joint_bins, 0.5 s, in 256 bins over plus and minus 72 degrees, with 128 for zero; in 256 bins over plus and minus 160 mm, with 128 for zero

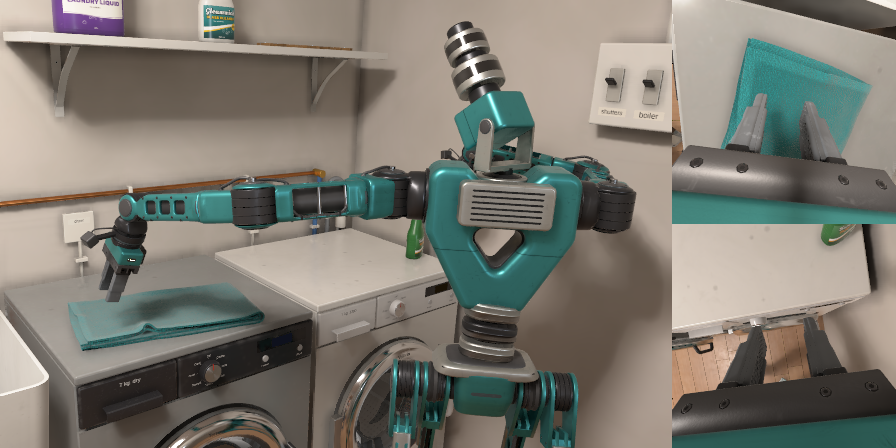R joints 91 13 -81 87 -104 74 31, 517 71 228, 33 33 -88, 70 -71 0, 42. L joints 90 127 -101 62 -93 62 71, -3 825 116, 3 35 -94, 72 64 26, 37. Torso joints 243. Camera -1232 241 627, 96 7 -26, 9 -100 4

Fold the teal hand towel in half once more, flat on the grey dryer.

128 128 128 128 128 128 128 114 160 153 134 111 155 129 99 101 129
